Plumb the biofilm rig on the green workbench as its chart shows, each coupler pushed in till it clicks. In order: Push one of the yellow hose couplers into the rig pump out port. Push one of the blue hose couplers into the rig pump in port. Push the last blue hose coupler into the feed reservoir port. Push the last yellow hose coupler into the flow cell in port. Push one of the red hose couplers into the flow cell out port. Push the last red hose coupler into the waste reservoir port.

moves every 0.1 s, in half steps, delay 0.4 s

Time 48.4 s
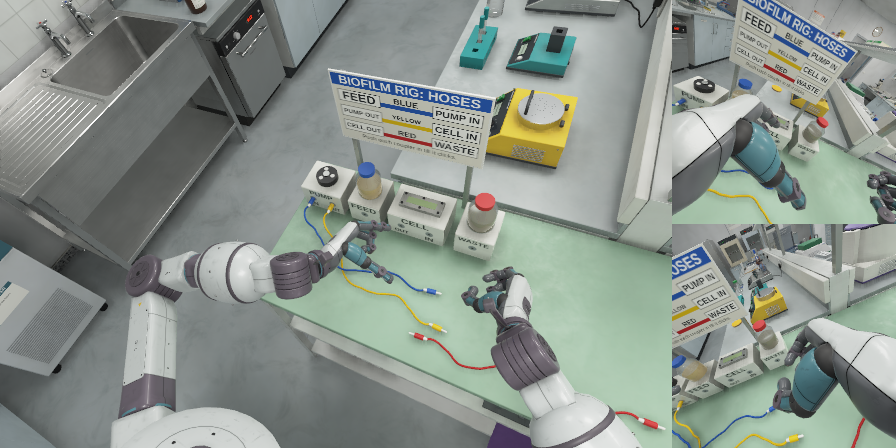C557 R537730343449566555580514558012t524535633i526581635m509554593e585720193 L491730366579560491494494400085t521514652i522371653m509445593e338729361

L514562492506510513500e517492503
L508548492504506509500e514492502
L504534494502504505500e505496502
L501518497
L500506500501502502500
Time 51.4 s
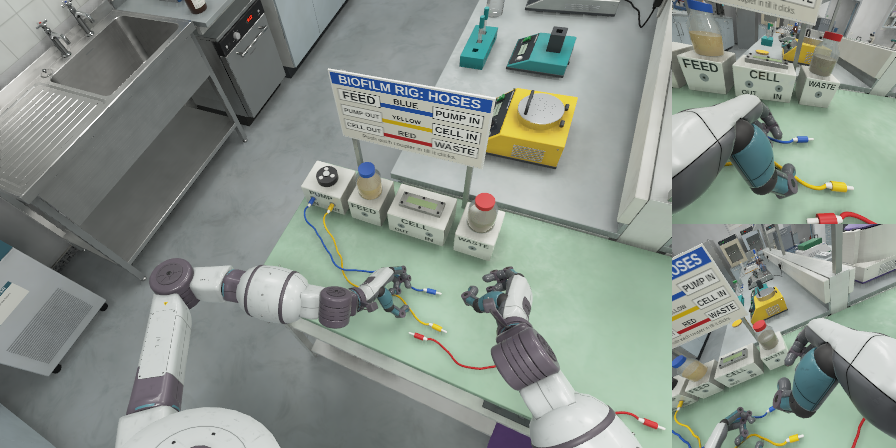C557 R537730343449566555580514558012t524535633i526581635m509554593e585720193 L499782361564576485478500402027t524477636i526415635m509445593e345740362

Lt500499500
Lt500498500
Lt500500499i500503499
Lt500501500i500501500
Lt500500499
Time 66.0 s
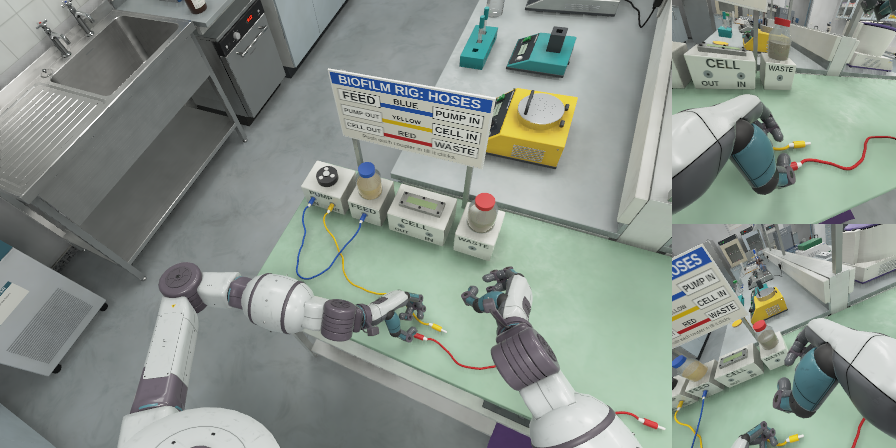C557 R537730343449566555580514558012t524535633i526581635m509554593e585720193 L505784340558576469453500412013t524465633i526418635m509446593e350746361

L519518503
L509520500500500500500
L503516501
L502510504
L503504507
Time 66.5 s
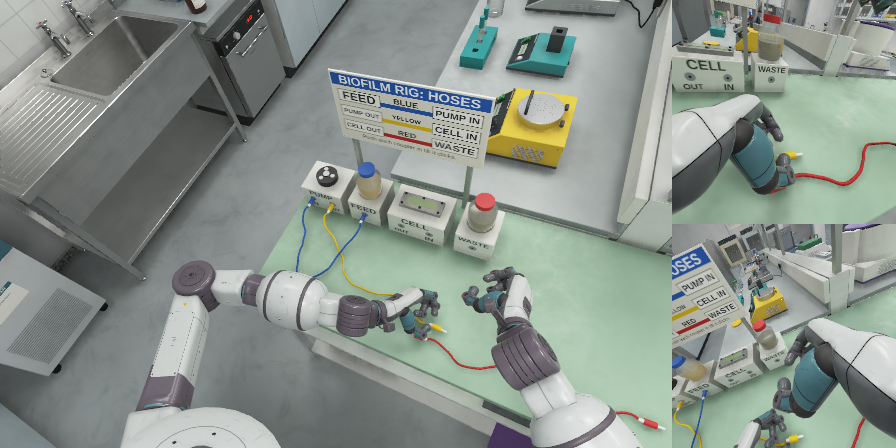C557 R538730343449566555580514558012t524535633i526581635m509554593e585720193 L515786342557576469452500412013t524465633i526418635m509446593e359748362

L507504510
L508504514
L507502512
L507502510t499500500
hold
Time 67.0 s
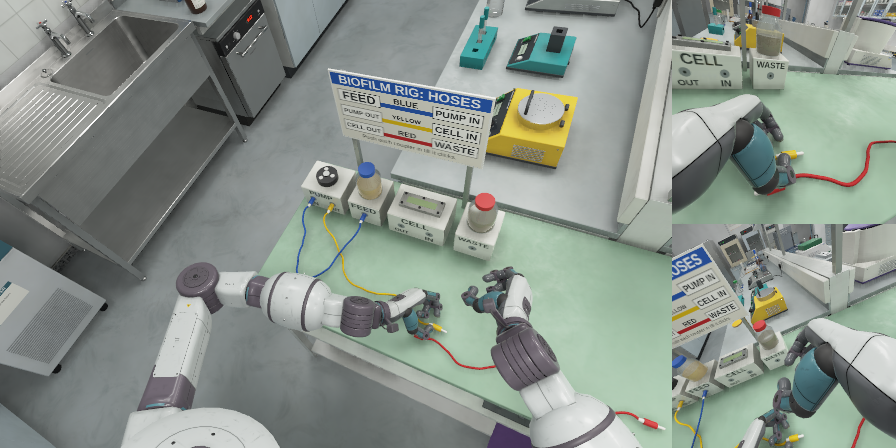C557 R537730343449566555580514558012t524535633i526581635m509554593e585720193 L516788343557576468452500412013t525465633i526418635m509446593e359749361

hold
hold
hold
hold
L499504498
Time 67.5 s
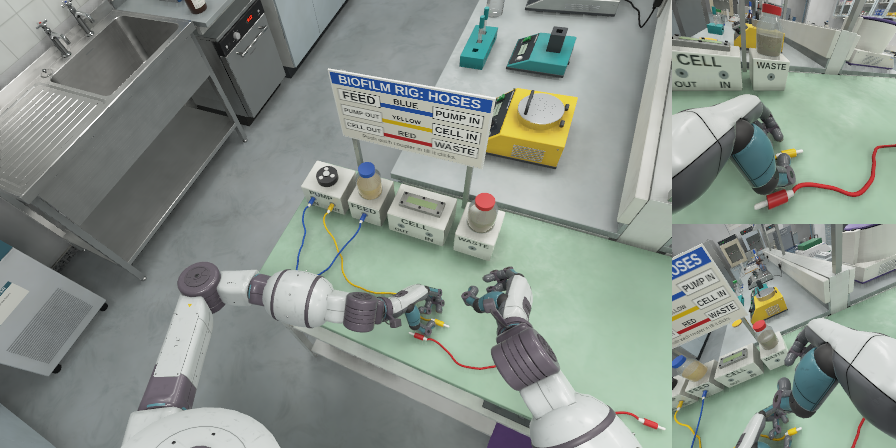C557 R538730343449566555580514558012t524535633i526581635m509554593e585720193 L518789346557576468452500412013t524465633i526418635m509446593e360749362

L499508498e500500500
L499510498
L500508500
L500508500
L500506500
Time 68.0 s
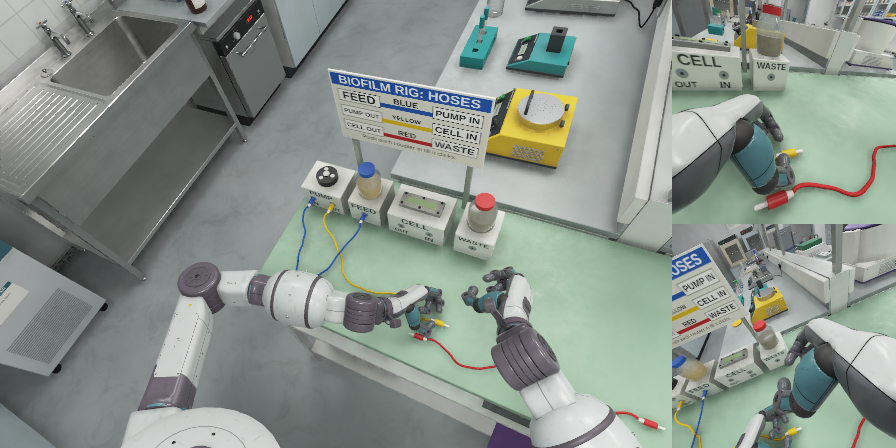C557 R537730343449566555580514558012t524535633i526581635m509554593e585720193 L518789345557576469452500412013t524465633i526418635m509446593e360749361

hold
Lt500499500i500501500
Lt500496501i501504501
hold
Li500505500
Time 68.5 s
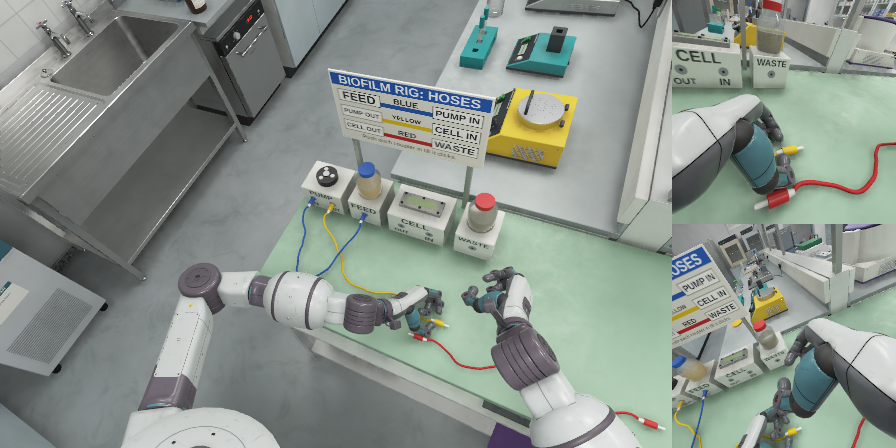C557 R537730343449566555580514558012t524535633i526581635m509554593e585720193 L517791345557576468452500412012t524465633i526418635m509446593e360750361

Lt499498500i500505500
Li500505500
Lt499498500i501505500
Lt499497500i501505500
Lt499496500i501505500
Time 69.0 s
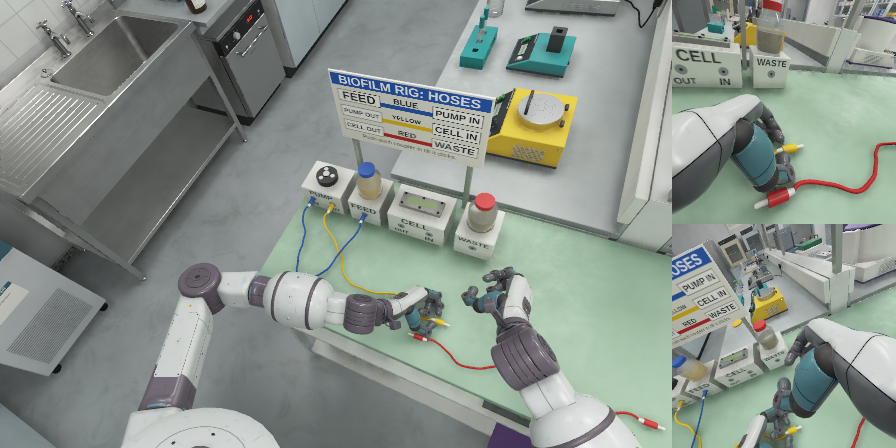C557 R537730343449566555580514558012t524535633i526581635m509554593e585720193 L517791345557576468452500412007t525462633i526423635m509446593e360750361

L501502502t499501500i500502500
L501490506497494499500t500495498i501505497m500500499
L499474513497490499500t500489494i502510493m500501496
L497454528495484498500t501488494i502510493
L495442539492476497500t501493497i501506497m500500496
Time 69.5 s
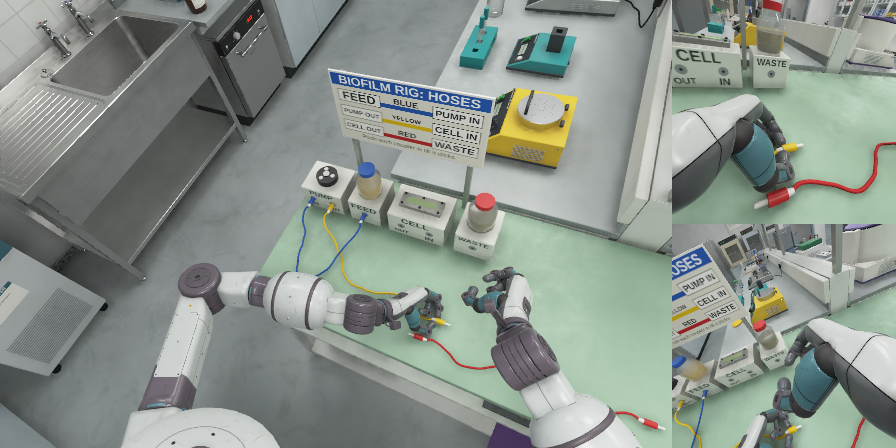C557 R537730343449566555580514558012t524535633i526581635m509554593e585720193 L517791345557576468452500412002t525460634i527429636m509446593e360750361

L495448544490470498500m500500496e502484504
L494462542488468499500t501491496i502508496m500500496e508488503
L496476535488466497500t501490495i502509494m500500496e511504500
L497488523488466497500t501488494i502511493m500500496e519512498
L499492518488466497500t501487493i501513492m500500496
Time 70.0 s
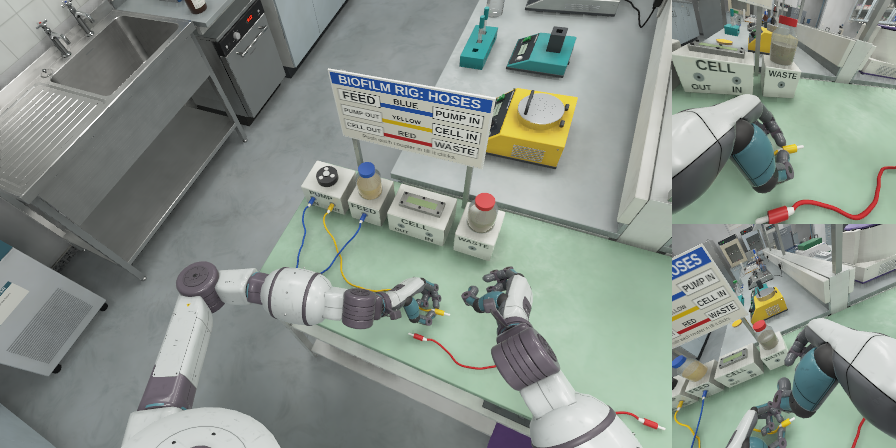C557 R537730343449566555580514558012t524535633i526581635m509554593e585720193 L517781352563573473465496406000t525459633i528430635m509446588e360747362

L499494518488464499500t502485493i502514492m500500496
L497494523488464499500m500499497
L498494525488464497500t502483492i503516491
L499496527488466497500m500498499
L498496529488466499500
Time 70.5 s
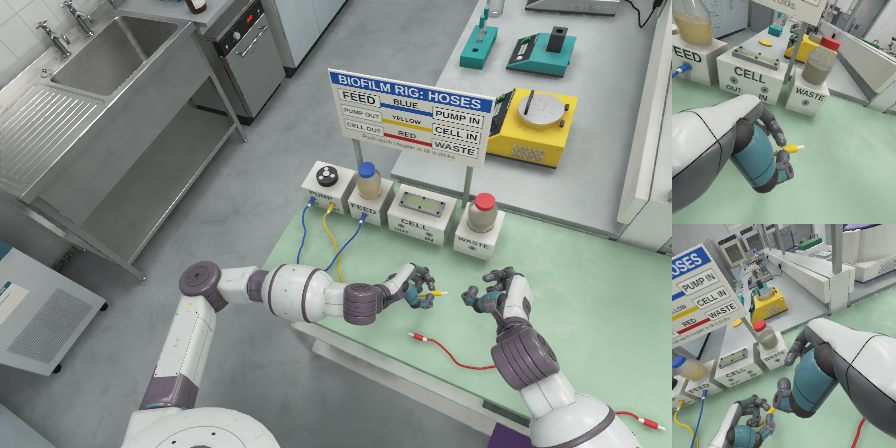C557 R537730343449566555580514558012t524535633i526581635m509554593e585720193 L516775360571568486495484401000t525459633i527430635m509446582e364749362

L498498529488464499500
L500498529488464497500
L499498527488464497500
L499498527488464499500e533484501
L500500524488466499500e531462506
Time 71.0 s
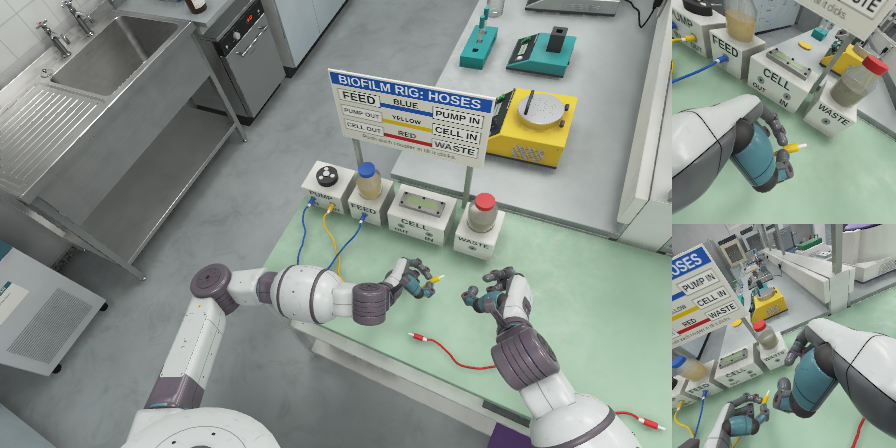C557 R537730343449566555580514558012t524535633i526581635m509554593e585720193 L515774368575566502526472407000t525458633i530431636m509444579e372752361

L502498523488466497500e532452508
L500502520488464497500e533456505
L498502521488464499500e537454504
L499504527487466499500e529462502
L498508536487468499500e528480499
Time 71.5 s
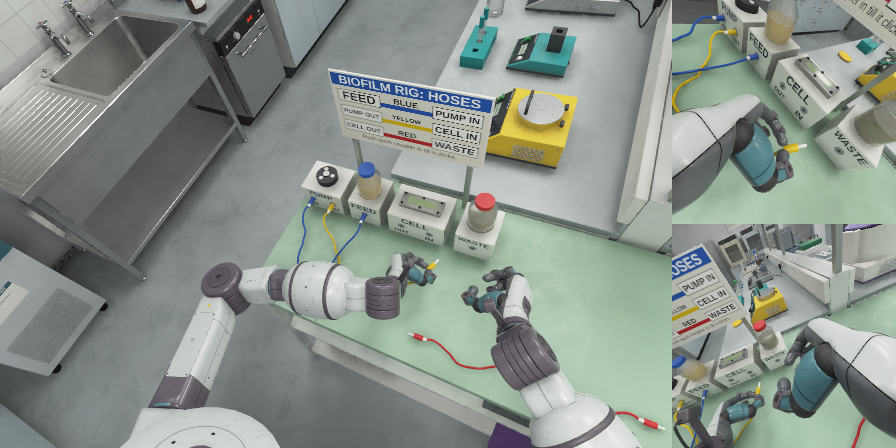C557 R537730343449566555580514558012t524535633i526581635m509554593e585720193 L514773376574564518552461424000t525458633i530431636m509444579e380747361

L500516548488472499500t503484492i500517489
L496526556491476500500
L497530547493482499500t503485493i500515490m500500499
L499524531497486497500t503486493i501514491
L498512514t502487494i500513492
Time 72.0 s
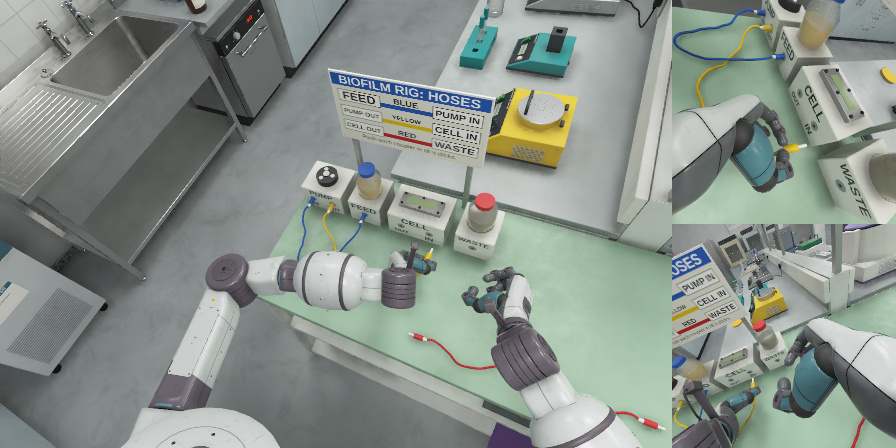C557 R537730343449566555580514558012t524535633i526581635m509554593e585720193 L514775384568565533571452449000t525458633i530431636m509444579e387741361

L498502505500498500500t502492496i498509494m500500499
Lt502493497
Li501508496
Lm500500501
hold
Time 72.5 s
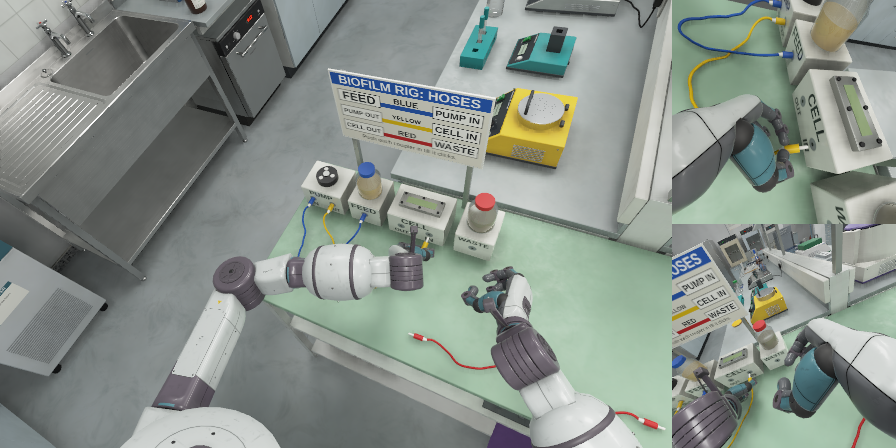C557 R538730343449566555580514558012t524535633i526581635m509554593e585720193 L513780394564566539576448461000t525458633i530431636m509444578e389743360

L503498501
L503494503
L504494505
L504494505
L506494504
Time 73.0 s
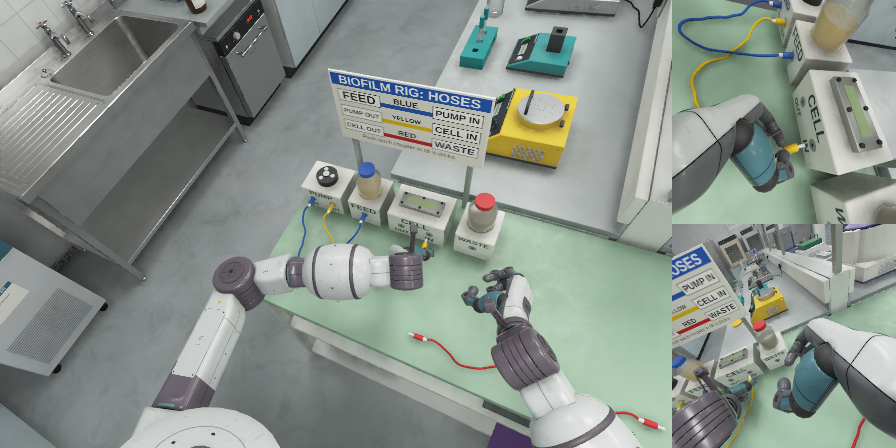C557 R537730343449566555580514558012t524535633i526581635m509554593e585720193 L513780394564566539576448461001t525459634i527431636m509444578e389743360

L504496505
L503498507
L502500510502502499500
L502500510504508498500
L498502510504512498500
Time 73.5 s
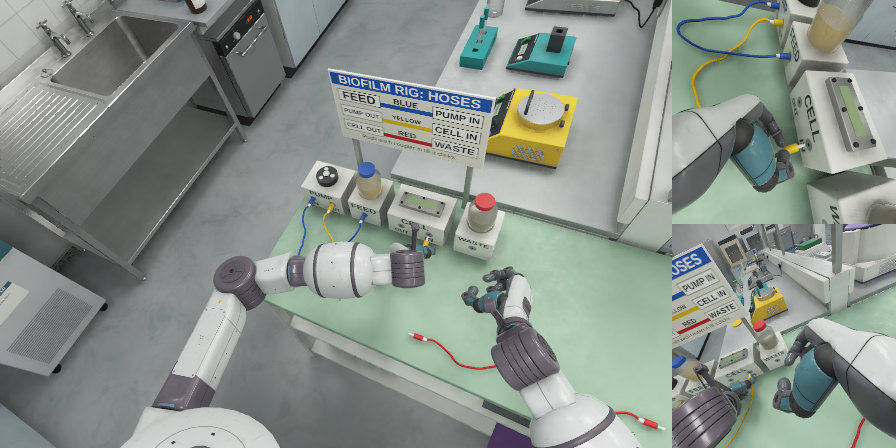C557 R537730343449566555580514558012t524535633i526581635m509554593e585720193 L514779395564566539576448461001t525459634i527431636m509444579e391742360

L498502510504514498500
L499502512504512498500
L501502513t502490496i502509495
L501502502500500500500t502487494i502511493
L500500500t503486494i503512493
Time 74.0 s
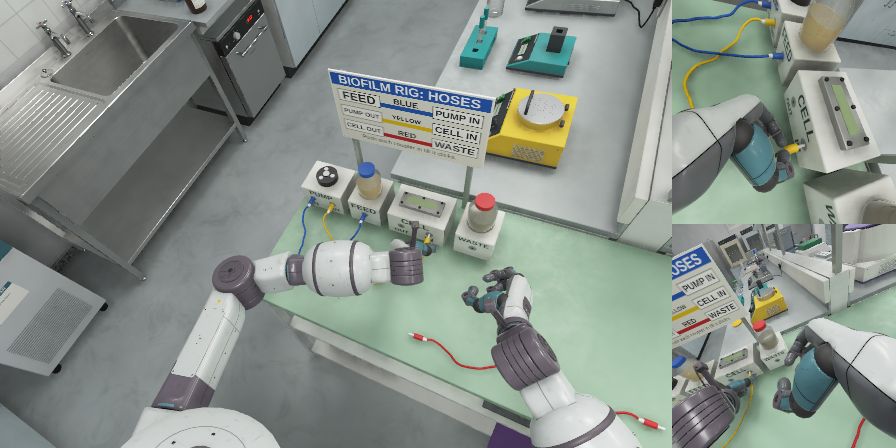C557 R538730343449566555580514558012t524535633i526581635m509554593e585720193 L515779397567565536573449455001t525459634i527431636m509444579e387742361

hold
hold
Li500513492
L502500499
Lt502488493i500511493
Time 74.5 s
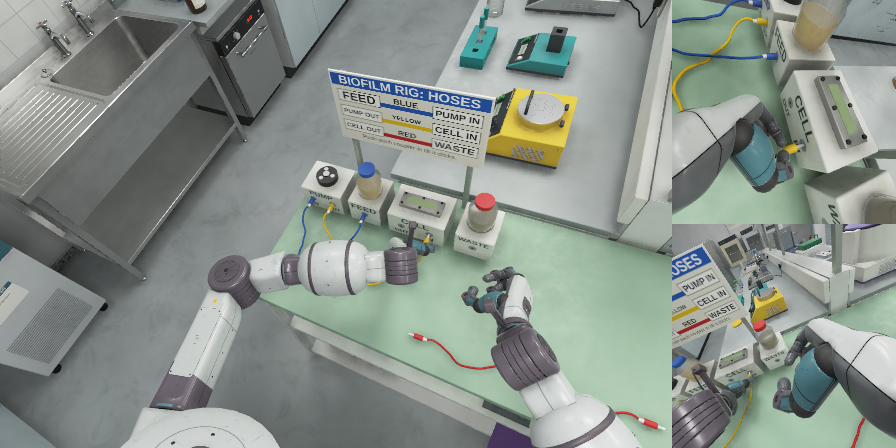C557 R538730343449566555580514558012t524535633i526581635m509554593e585720193 L514779398568564534572449452001t525458634i529431636m509444579e386742361

Lt501491495i501507496m500500499
hold
L497500497500502500500i501507496
L494500492
L493500488
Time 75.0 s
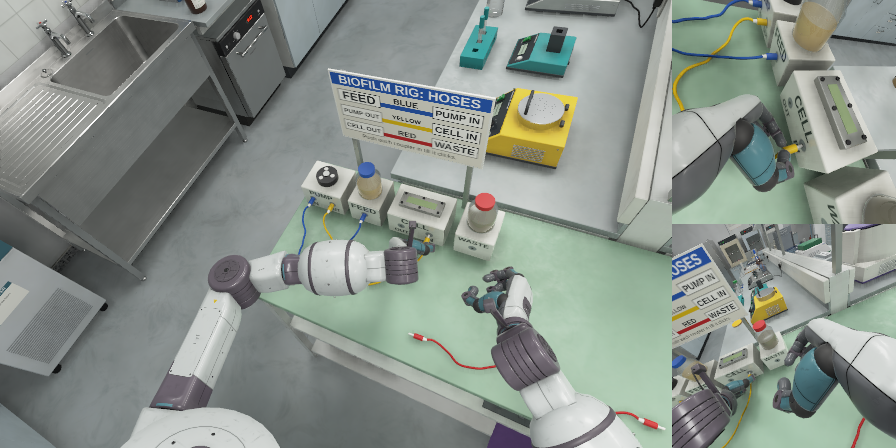C557 R538730343449566555580514558012t524535633i526581635m509554593e585720193 L515779398569564534572449452001t526459635i528431636m509444579e386742361

L492500486
L493500488
L495500489
hold
hold
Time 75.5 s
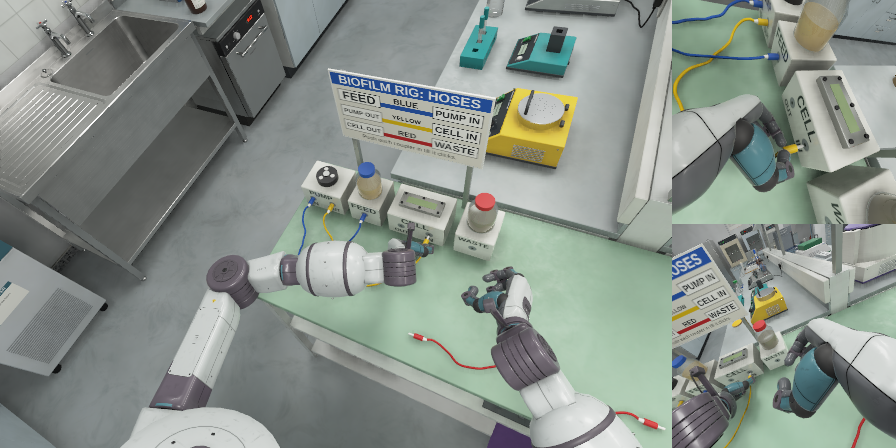C557 R537730343449566555580514558012t524535633i526581635m509554593e585720193 L513779396569564534571449452001t526459634i527431636m509444578e384742361

hold
hold
L502498504
L503498507
L503500507
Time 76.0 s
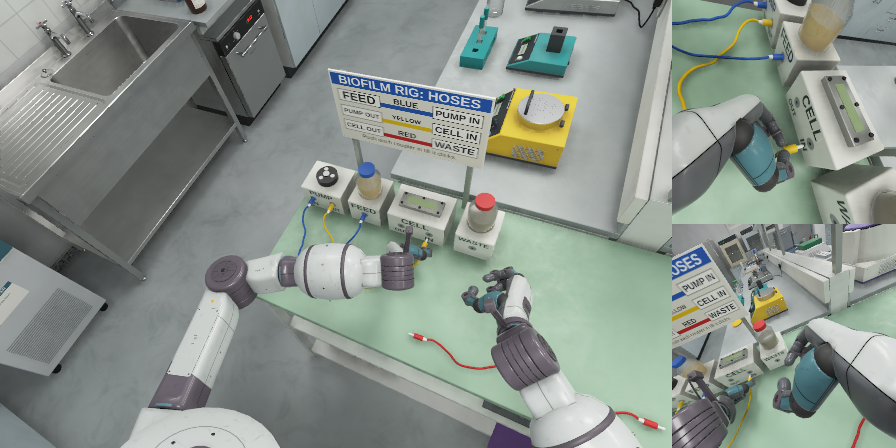C557 R538730343449566555580514558012t524535633i526581635m509554593e585720193 L512779394569564534571449452001t526459634i527431636m509444578e384743361

L503500507
L503500507
L504498505
L504500505501500497500
L503500507
hold
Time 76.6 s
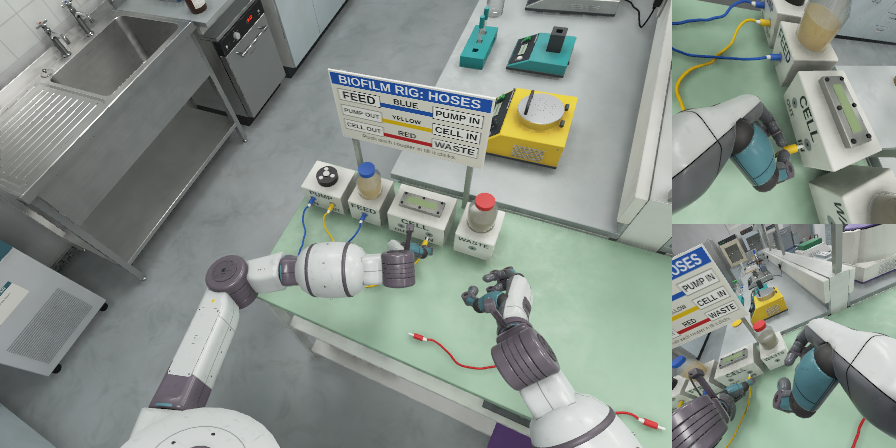C557 R537730343449566555580514558012t524535633i526581635m509554593e585720193 L513779396569564534571449452001t526458634i527431636m509444578e385742361

L502500504
L502502504502500499500
L502502504504498498500
L501502502504498498500
L503502501504500498500
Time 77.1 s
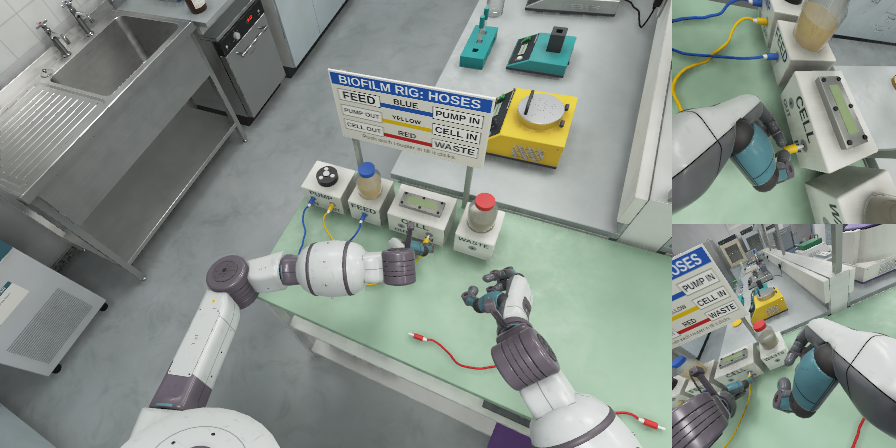C557 R537730343449566555580514558012t524535633i526581635m509554593e585720193 L514779398570563534571449451001t526458634i527431636m509444578e385742361

L501502502504500498500
L502500504504498498500
L502500504
L504500505502500499500
L505502507502500499500
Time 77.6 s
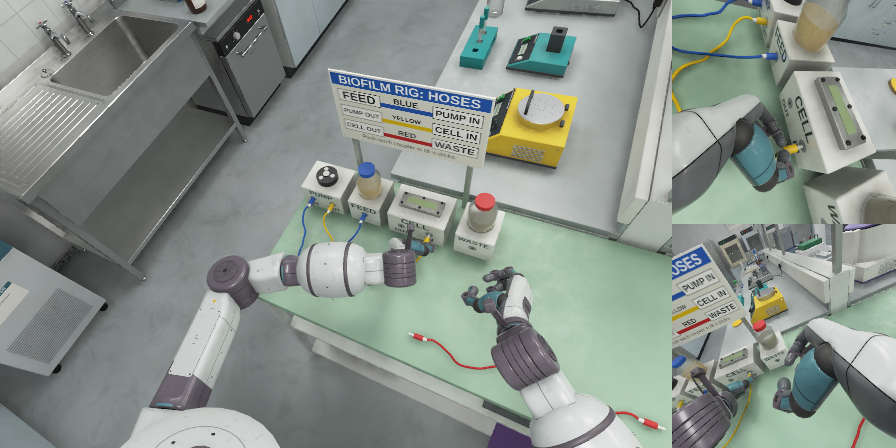C557 R537730343449566555580514558012t524535633i526581635m509554593e585720193 L514779398570561536570449450001t526458634i527431636m509444578e385743361

L506502508t501490494i502509495m500500501
L507502510t501488494i502510495
L506500508t501486493i502512494
Lt501485492i502513493
Lt502483491i503515491
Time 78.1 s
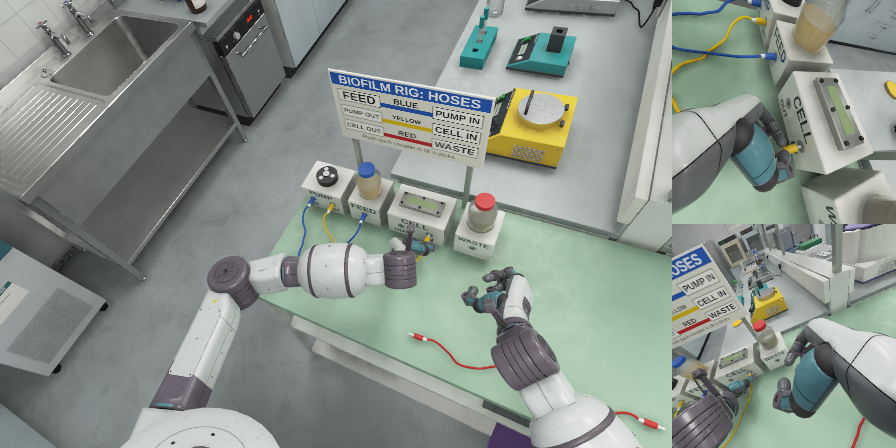C557 R537730343449566555580514558012t524535633i526581635m509554593e585720193 L515779399570560538570450450001t525458634i527431636m509444578e386743361

Lt502482490i503516490
hold
Lt501489495i502510495
L500500500t500498499i499502499
L501500497t500501500i499499501
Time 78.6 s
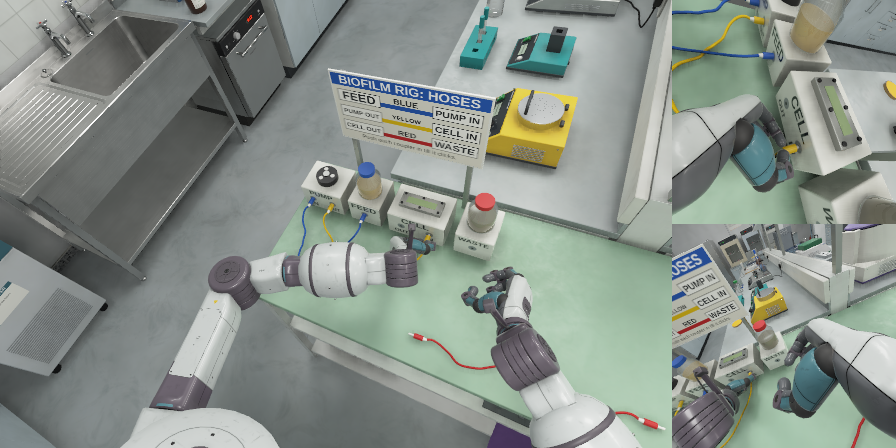C557 R537730343449566555580514558012t524535633i526581635m509554593e585720193 L516779400570560538570450450001t525458634i527431636m509444579e386743361

Li499499500
L500502496t500502500i499498500
L499504492t500502500i499498500
L498506490t499495499i500501499m500502514
L498506490t499493499
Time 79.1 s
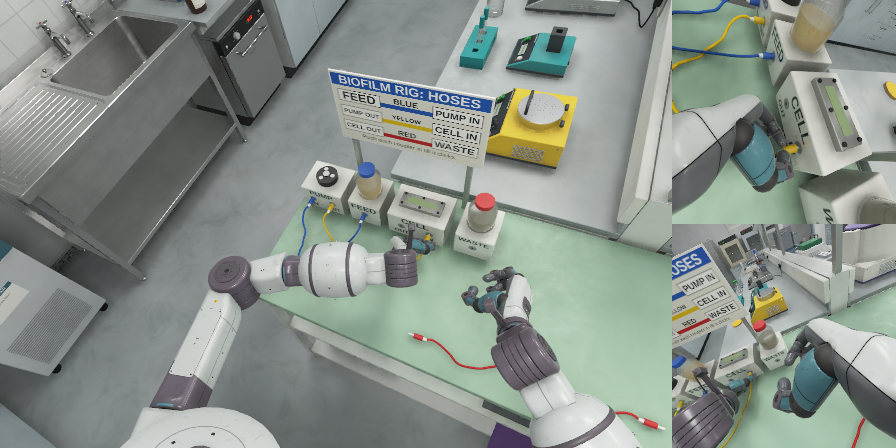C557 R538730343449566555580514558012t524535633i526581635m509554593e585720193 L516779400570560538570450450001t525459634i528430636m509444579e386743361

L499504494t499493499i500501499
Lt499494499
Lt499497497i501504498
L500502500t500492495i502509495m500500497
L501502502t501486492i503515492m500501496
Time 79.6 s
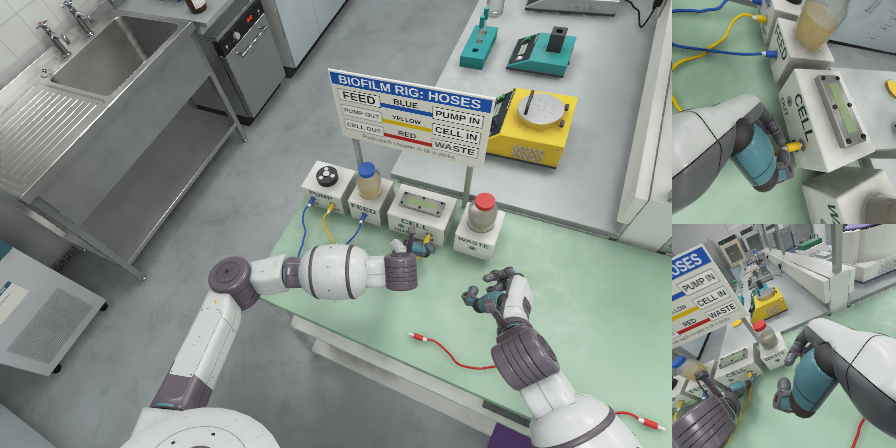C557 R538730343449566555580514558012t524535633i526581635m509554593e585720193 L515780398570560538570450450000t525457634i527429636m509446591e386744361

L503502501t501484491i503517491
L503502503m500500496
L505500507t501485492m500500496
L507498510m500500496
L507502512m500500496
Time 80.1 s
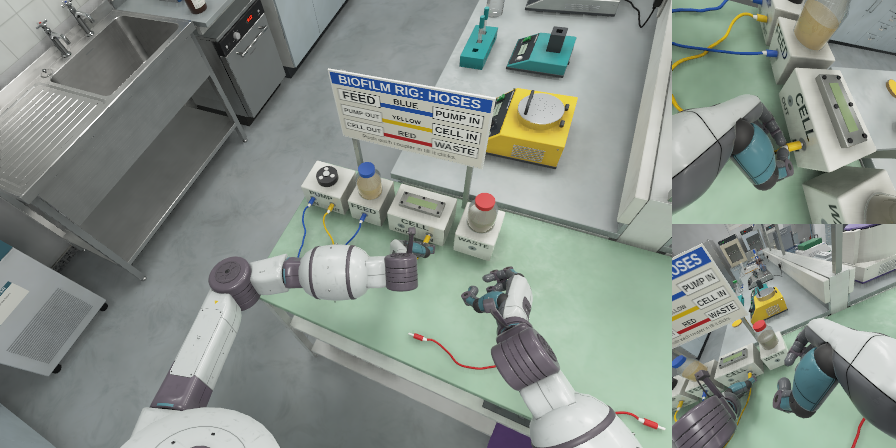C557 R537730343449566555580514558012t524535633i526581635m509554593e585720193 L515781398570560538570450450000t525455633i527429636m509446589e386744361

L508502514m500500496
L508504514m500500496
L511504515m500499497
L512504517t503486494i499512494
L510504517t503489495i498510495m500498499
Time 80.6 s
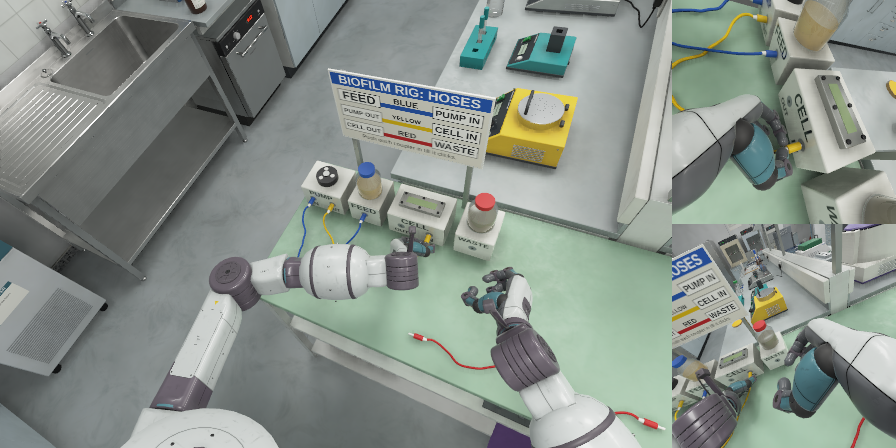C557 R537730342449566555580514558012t524535633i526581635m509554593e585720193 L516780399570560539571450451000t524454633i531431634m509446583e387744361

L510506517t503492497i498507497m500499501
Lt504494498i499505498m500500503
L507506506
L504502500i501507497m500501503
Lt504497500i501505498m500500503
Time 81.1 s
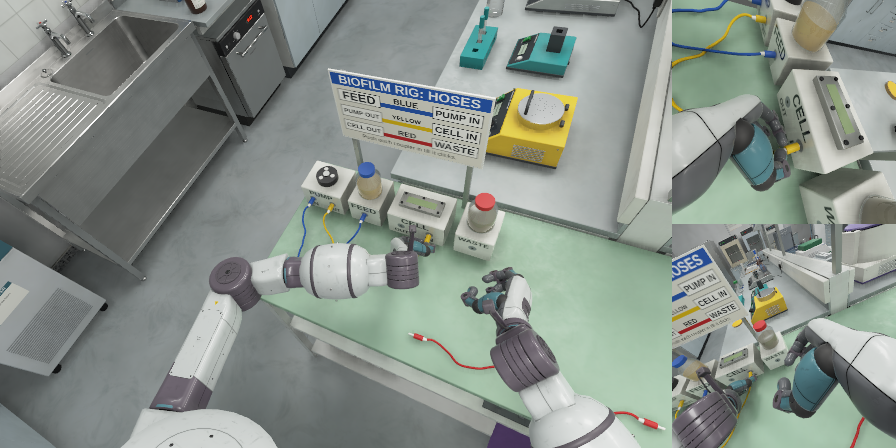C557 R537729342449566555580514558012t524535633i526581635m509554593e585720193 L516780400570560539571450450000t520455632i528431634m509445580e387744361

hold
Lt503496500m500500503
hold
L503502503
L503502501t503501500i500500499m500500503
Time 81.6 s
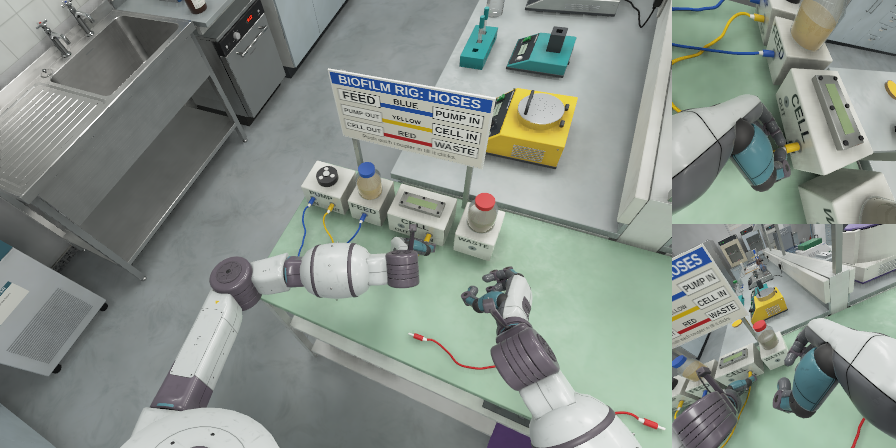C557 R537730343449566555580514558012t524535633i526581635m509554593e585720193 L516780400570560539571450450000t522455632i527430635m509445584e387744361

L502502499t502507501i499493500m500500505
Lt502510501i499489499m500500506
R497508499500498500500 L497498499t500509501i499489500
R489524494501490497500 L489488496t500507500i499494500
R481544487501482493500 L476470491502502499500t500502500
R471564480502476490500 L460454483503508501500i500501500
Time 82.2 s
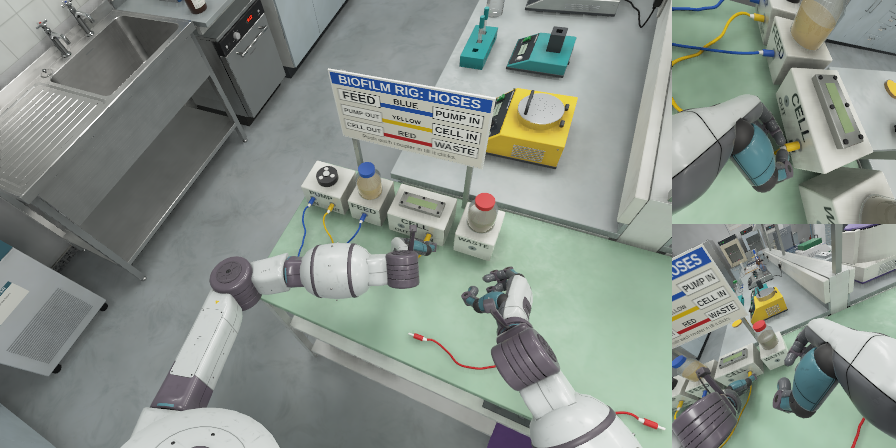C557 R538730343449566555580514558012t524535633i526581635m509554593e585720193 L516780400570560538570450450005t525460633i527424635m509446591e387744361

R463576477501470488500 L446446476505514502500t500499500i500501500
R460582474501466488500 L431448472506516504500
R460584474501466488500 L420456472506520504500
R462586473502470490500 L415466476509528505500
R460586474500474491500e497506488 L410476479511534506500
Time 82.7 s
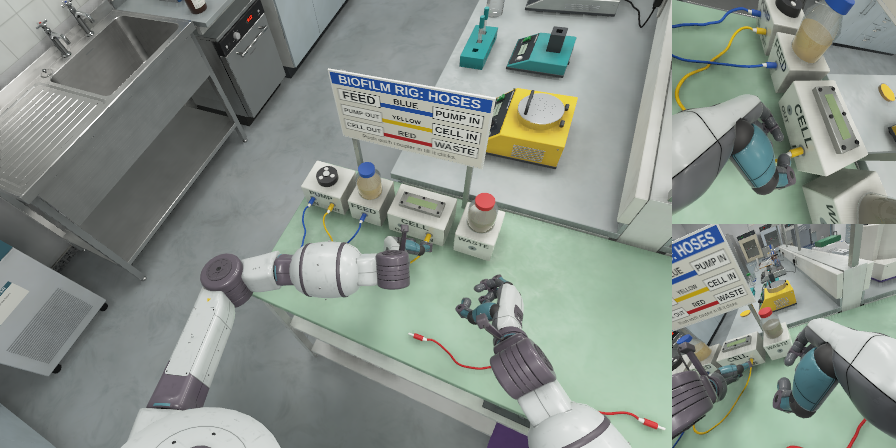C557 R531743339444569546569508572012t524535633i526581635m509554593e584721187 L508772396572559536568451445013t524466633i526419635m509446593e377739363

R460590474499482494500 L401480478513534505500
R460588474500488496500 L396478478513534505500
R462580473501490497500 L396476478513536505500e358476466
R467570475499492498500e501506502 L395478476511536506500e356474456
R474556481499494498500 L395478476511536506500e354478447
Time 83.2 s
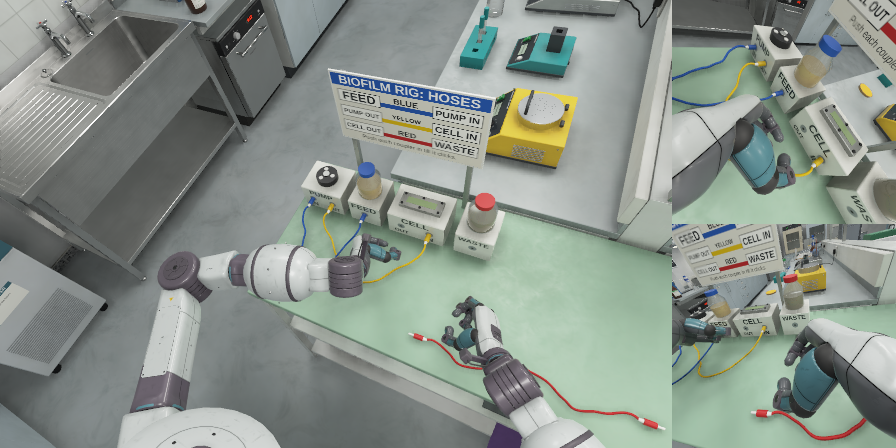C557 R521767331441574532549502587012t524535633i526581635m509554593e583722183 L485763389577560524554461425013t524465633i526419635m509446593e347735363

R482540488499496498500 L401482478511536506500e364482440
R490520493499496498500 L411480482513536505500
R497506499 L414482483511532506500
R500500500500500500500 L408480480509526505500
L403478478507520501500
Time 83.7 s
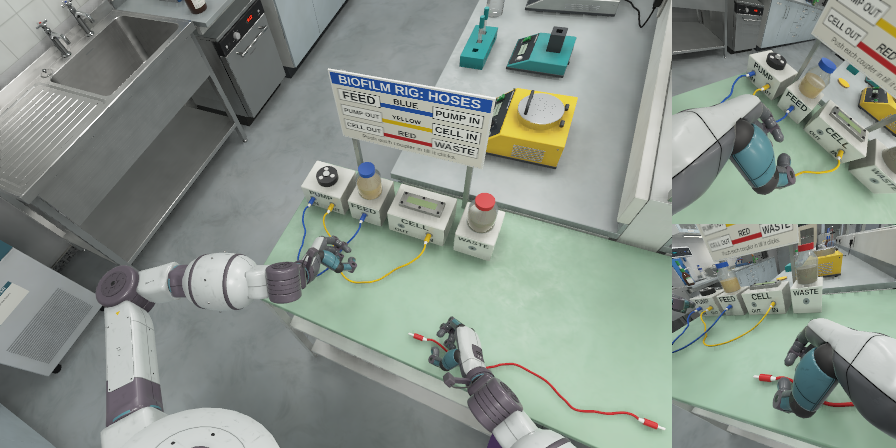C557 R513784325441575529544500590012t524535633i526581635m509554593e583722184 L458757382578562507529474408012t524465633i526419635m509446593e310729351

L407478478507518501500e401480415
L419482481505518502500e420478422
L437486486503516503500
L456492493503510501500
L479496496
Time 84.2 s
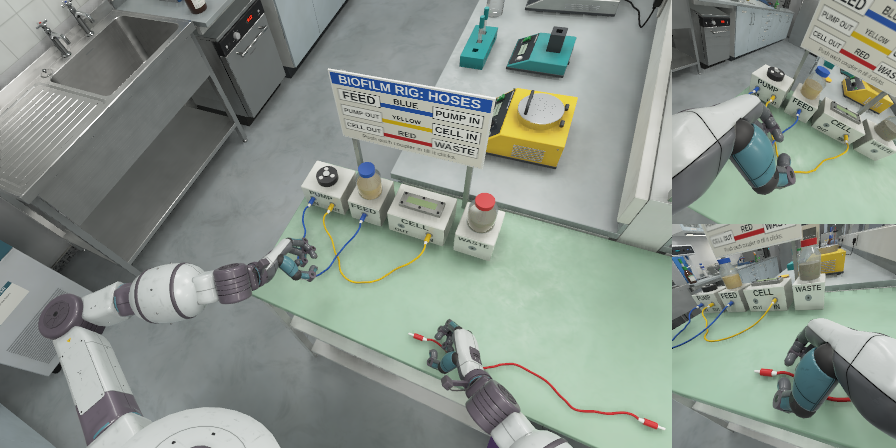C557 R512784325441575528543500590012t524535633i526581635m509554593e583722184 L433751376576565496508484402012t524465633i526419635m509446593e282725330

L496500500500502500500
hold
hold
R487500515499498498500
R473502527499496498500
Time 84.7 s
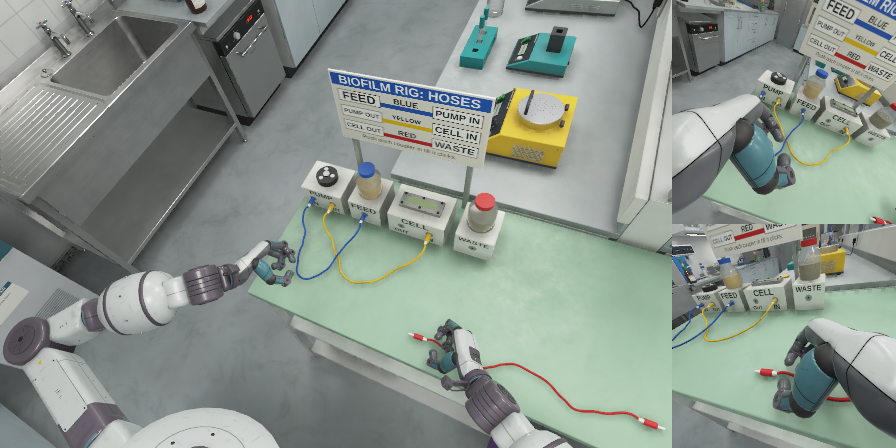C557 R512784325441575528543500590012t524535633i526581635m509554593e583722184 L423749373575566492500487401012t524465633i526419635m509446593e272723320

R465508535498496496500
R466516532498496496500
R478524520
R492530506 L499498498
R499526498500500500500
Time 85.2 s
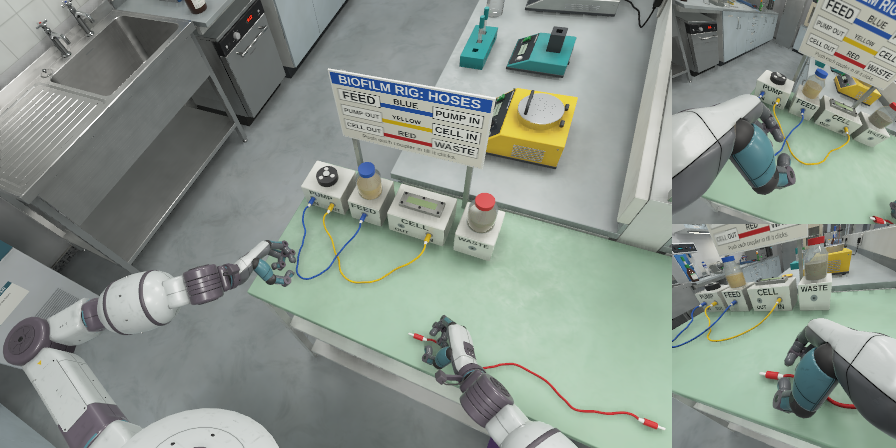C557 R508785330441576526541500591012t524535633i526581635m509554593e585723193 L424749373574566491500487401012t524465633i526419635m509446593e272723320

R499516498
R500508500
hold
hold
Rt499502500i500497500
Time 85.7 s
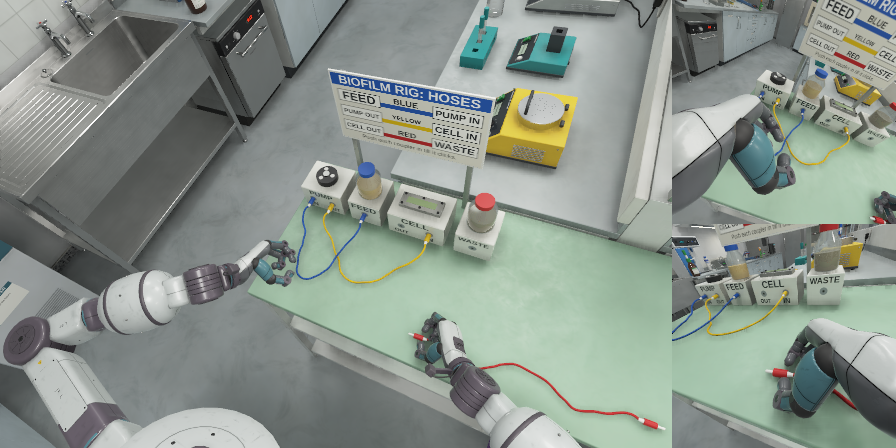C557 R505791332441577525540500592012t524535633i526581635m509554593e587724199 L424749373574566491500487401012t524465633i526419635m509446593e272723320

Rt500504500i501495500
hold
Ri500495500
Rt499502500i500495500
Ri500495500
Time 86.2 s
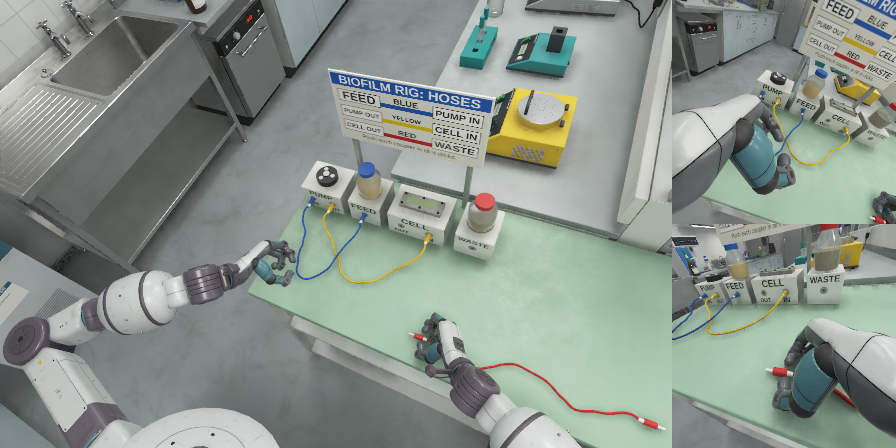C557 R505791332441577525540500592010t525536633i526579635m509554593e587724199 L424749373575566491500487401012t524465633i526419635m509446593e272723320

Rt499503500i501495500
Rt499504500i501495500
Rt499501500i500501500
Rt500506498i501494497m500500498
Rt500512495i502488494m500499496
